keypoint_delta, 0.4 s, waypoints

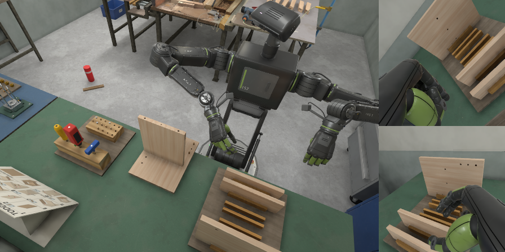R 222 712 490, 68 68 -28, -24 -15 -96, 41, tips 15 19 125, 24 75 125, 6 75 125, -10 40 66, -21 39 60. L 495 693 420, 6 100 -6, 56 1 83, 0, tips 21 -44 80, 17 -48 125, 6 -43 74, -10 -40 66, -22 -39 59. Base. Camera 1778, 4 77 64, 100 -6 0

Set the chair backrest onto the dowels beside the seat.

R456670451534459487513474483t500500500i500501500m500500500r500500500l501500500 L501500500499500501499500501t501500500i500500500m500500500r500500501l500500500 B500500500
